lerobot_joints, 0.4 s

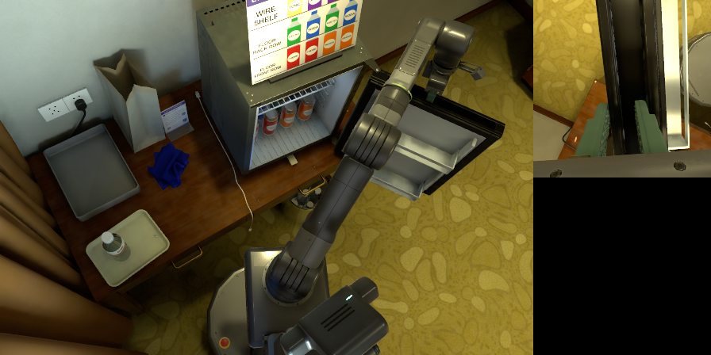R joints 33 41 40 -9 98 -94, 520 -416 1267, -8 -14 -99, -87 50 0, 25. Torso joints 535. Base. Camera -166 204 2343, 38 -10 -92, -6 -99 9
{"j1.pos": 32.9, "j2.pos": 41.0, "j3.pos": 40.0, "j4.pos": -9.4, "j5.pos": 98.1, "j6.pos": -94.4, "grip.pos": 22, "t1.pos": 534.6, "forward.pos": 0.0, "left.pos": 0.0, "turn_left.pos": 0.0}

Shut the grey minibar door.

{"j1.pos": 35.5, "j2.pos": 30.8, "j3.pos": 55.6, "j4.pos": -7.1, "j5.pos": 95.6, "j6.pos": -71.9, "grip.pos": 22, "t1.pos": 534.6, "forward.pos": -0.1, "left.pos": 0.0, "turn_left.pos": 0.0}
